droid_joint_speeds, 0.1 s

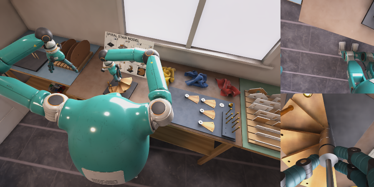R joints 106 18 -87 79 93 -92 75, 440 38 135, 7 -26 -96, 99 13 3, 19, tips 0 -18 145, 12 17 146, -12 17 146. L joints 89 100 -50 123 -63 102 -40, 321 331 326, 0 0 -100, 0 -100 0, 126, tips 0 75 145, 12 -74 147, -12 -74 147. Torso joints 476. Base. Camera -289 -164 992, 57 3 -82, 6 -100 0

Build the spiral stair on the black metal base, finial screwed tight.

[0.00, 0.00, 0.00, 0.00, 0.00, 0.00, 0.00, 0.98, 0.000, -0.013, 0.002, 0.000, 0.000, 0.000, 0.000, 0.000, 0.000, 0.00, 0.00, 0.00, 0.00, 0.00, 0.00, 0.00, 0.00, 0.000, 0.000, 0.000, 0.000, 0.000, 0.000, 0.000, 0.000, 0.000, 0.000, 0.000, 0.000, 0.00]
